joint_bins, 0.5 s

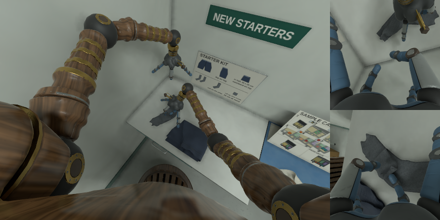R joints 2 29 -33 68 46 -97 84, 617 73 844, -31 41 -85, 52 -68 -52, 42, tips 0 -31 179, 144 0 159, 0 30 179, -145 0 158. L joints 15 97 -120 64 111 -66 46, 836 90 1074, 0 0 -100, -100 -6 0, 46, tips 0 32 179, 146 0 157, 0 -33 179, -146 0 158. Torso joints 506. Base. Head 10 58. Camera 107 13 1735, 52 9 -85, 18 -98 0

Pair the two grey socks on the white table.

128 124 114 150 92 125 146 52 128 128 128 128 128 128 128 128 128 128 128 128 128 128 128 128 128 128 128 60 128 128 128 128 128 128 128 128 128 128 128 128 128 128 128 128 128 128
